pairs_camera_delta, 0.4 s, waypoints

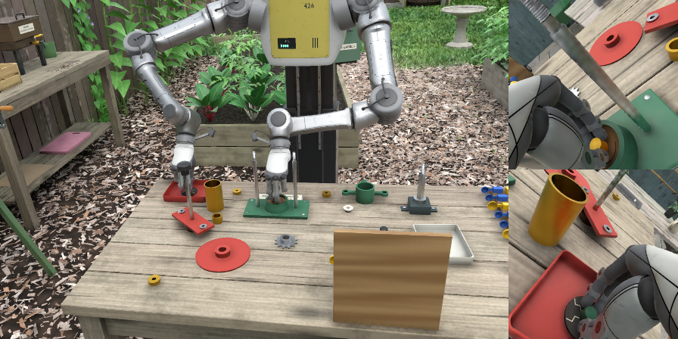R -225 60 1555, 4 89 46, -17 46 -87, 13, tips 16 35 134, 25 65 135, 7 65 135, -11 47 60. L 68 84 1405, 11 89 43, 18 -45 88, 9, tips 16 -36 134, 26 -61 135, 7 -61 135, -11 -47 60. Base. Camera 754, -7 -89 -44

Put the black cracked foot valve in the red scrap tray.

R: position x=+16 y=-46 z=-45 rotation rx=-0.8 ry=+0.0 rz=+0.2 grip=+20 thumb thumb_x=-2 thumb_y=-11 thumb_z=+0 index index_x=+0 index_y=+11 index_z=+0 middle middle_x=+0 middle_y=+11 middle_z=+0 ring ring_x=+0 ring_y=-1 ring_z=+5 | L: position x=+1 y=+0 z=-1 rotation rx=+0.2 ry=-0.3 rz=+0.4 grip=-9 thumb thumb_x=-6 thumb_y=-19 thumb_z=-7 index index_x=-2 index_y=+11 index_z=-4 middle middle_x=-1 middle_y=+9 middle_z=-5 ring ring_x=+0 ring_y=+0 ring_z=+0 | base forward=+0 left=+0 turn_left=+0.0
